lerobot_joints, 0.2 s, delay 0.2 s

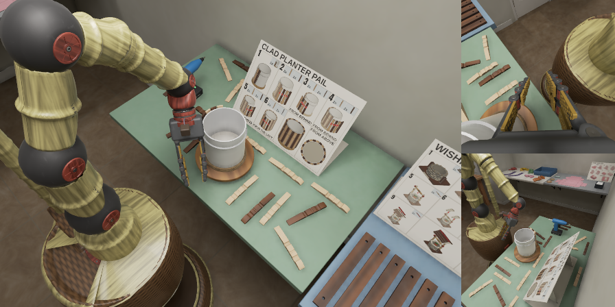R joints -12 1 14 130 -27 66 -25, 302 -58 147, -34 -49 -80, -82 58 0, 40. Torso joints 126. Base. Camera 23 -472 1001, 40 38 -83, 69 -72 0
{"j1.pos": -11.7, "j2.pos": 1.1, "j3.pos": 13.6, "j4.pos": 130.4, "j5.pos": -26.5, "j6.pos": 65.6, "j7.pos": -25.1, "grip.pos": 30, "t1.pos": 125.6, "forward.pos": 0.0, "left.pos": 0.0, "turn_left.pos": 0.0}

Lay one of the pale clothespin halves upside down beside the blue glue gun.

{"j1.pos": 14.1, "j2.pos": 0.0, "j3.pos": 14.9, "j4.pos": 129.1, "j5.pos": -10.3, "j6.pos": 47.5, "j7.pos": -26.0, "grip.pos": 30, "t1.pos": 125.6, "forward.pos": 0.0, "left.pos": 0.0, "turn_left.pos": 0.0}
